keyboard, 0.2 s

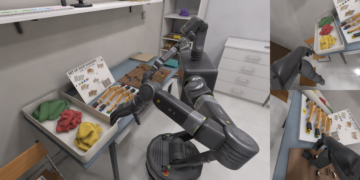R 110 739 1178, -8 98 16, -90 0 -43, 36, tips 15 21 124, 24 72 125, 6 72 125, -10 40 66, -21 39 59. L -41 511 483, 0 100 0, 99 0 -17, 96, tips 15 12 123, 21 -106 124, 4 -106 125, -13 -107 122, -28 -104 102. Base. Camera 806, 0 57 82, 100 0 0

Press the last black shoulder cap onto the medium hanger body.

R> d1 f22
